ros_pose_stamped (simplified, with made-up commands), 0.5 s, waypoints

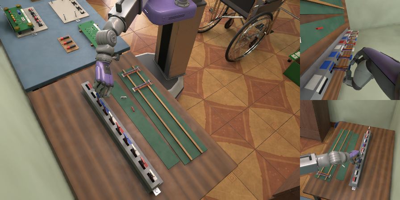R 585 575 913, 64 17 -75, -15 98 9, 3, tips 18 31 104, 18 65 105, 7 32 70, -8 29 64, -17 30 57. Base. Camera 649 1097 1593, -30 -50 -81, -90 43 7
pose: {position: {x: 0.5846, y: 0.5755, z: 0.9126}, orientation: {x: -0.053, y: 0.934, z: 0.069, w: 0.347}}
gripper: {position: 0.0027}
thumb: {thumb_x: 0.0177, thumb_y: 0.0308, thumb_z: 0.1043}
index: {index_x: 0.0178, index_y: 0.0649, index_z: 0.1053}
middle: {middle_x: 0.0067, middle_y: 0.0321, middle_z: 0.0703}
ring: {ring_x: -0.0076, ring_y: 0.0287, ring_z: 0.0644}
little: {little_x: -0.0168, little_y: 0.0305, little_z: 0.0569}
base: {forward: 0.0000, left: 0.0000, turn_left: 0.000}

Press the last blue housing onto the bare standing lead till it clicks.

pose: {position: {x: 0.5859, y: 0.5735, z: 0.9133}, orientation: {x: -0.053, y: 0.951, z: 0.063, w: 0.297}}
gripper: {position: 0.0005}
thumb: {thumb_x: 0.0176, thumb_y: 0.0377, thumb_z: 0.1013}
index: {index_x: 0.0188, index_y: 0.0579, index_z: 0.1022}
middle: {middle_x: 0.0067, middle_y: 0.0321, middle_z: 0.0701}
ring: {ring_x: -0.0079, ring_y: 0.0289, ring_z: 0.0632}
little: {little_x: -0.0160, little_y: 0.0306, little_z: 0.0573}
base: {forward: 0.0000, left: -0.0001, turn_left: 0.000}
